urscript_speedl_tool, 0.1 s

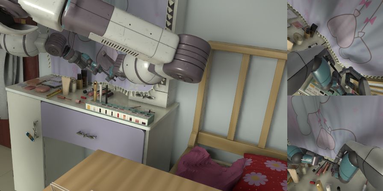R -134 403 1398, -51 71 49, 47 -25 85, 0, tips 24 47 133, 27 68 135, 9 56 79. L -180 375 1412, 90 39 -18, 4 -50 -87, 12, tips 24 -35 134, 26 -81 136, 9 -55 93. Base. Camera 551, 3 33 94, 100 -8 0

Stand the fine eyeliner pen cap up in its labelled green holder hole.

speedl(in_tool([0.000, 0.000, 0.000, 0.00, 0.00, 0.00]), a=5) # right
rq_move(255) # right
set_thumb([0.000, 0.000, 0.000]) # right
set_index([0.000, 0.000, 0.000]) # right
set_middle([0.000, 0.000, 0.000]) # right
speedl(in_tool([-0.017, -0.003, 0.084, 0.00, 0.00, 0.00]), a=5) # left
rq_move(228) # left
set_thumb([0.000, 0.000, 0.000]) # left
set_index([0.000, 0.000, 0.000]) # left
set_middle([0.000, 0.000, 0.000]) # left
set_base([0.000, 0.000, 0.00])
